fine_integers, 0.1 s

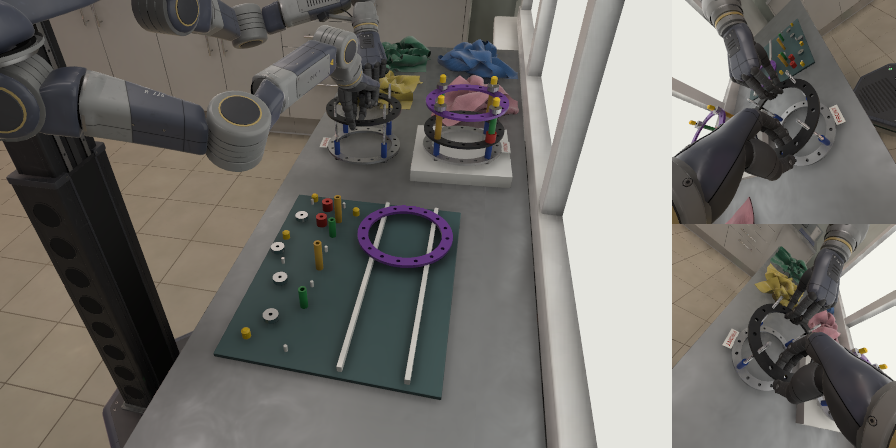R 438 299 116, 3 1 -100, 13 99 1, 16, tips 15 32 125, 24 62 125, 6 63 125, -10 43 56, -22 42 51. L 426 458 116, 3 1 -100, -28 96 0, 16, tips 15 -33 124, 23 -63 125, 7 -65 125, -10 -42 56, -22 -42 51. Base. Camera 675 -721 641, -22 76 -62, 97 24 -4
43751,29931,11615,2102,31007,122,1558,1453,3202,12459,2403,6210,12499,611,6311,12524,-1046,4313,5568,-2219,4212,5056,42623,45844,11580,-4342,30780,52,1583,1527,-3308,12399,2349,-6306,12508,651,-6476,12546,-993,-4242,5619,-2175,-4154,5100,0,0,0

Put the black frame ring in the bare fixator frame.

43675,29999,8520,2112,30998,140,57,1624,4907,11943,2282,5447,12256,550,5226,12040,-1068,4340,5559,-2178,4210,5046,42636,45886,8570,-4352,30764,59,124,1771,-4889,11895,2202,-5310,12205,558,-5754,12293,-1004,-4267,5610,-2098,-4072,5181,3,3,-1
